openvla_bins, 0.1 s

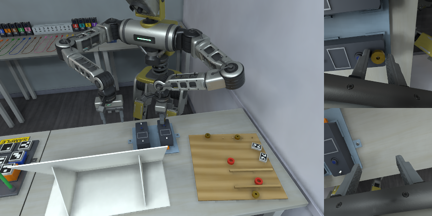R -220 55 954, 2 77 63, -99 11 -9, 68. L 5 53 1039, 2 77 63, 20 -62 76, 32. Base. Camera 772, -2 -77 -63

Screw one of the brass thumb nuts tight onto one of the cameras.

128 128 128 128 128 128 157 128 128 128 127 93 100 75 128 128 128
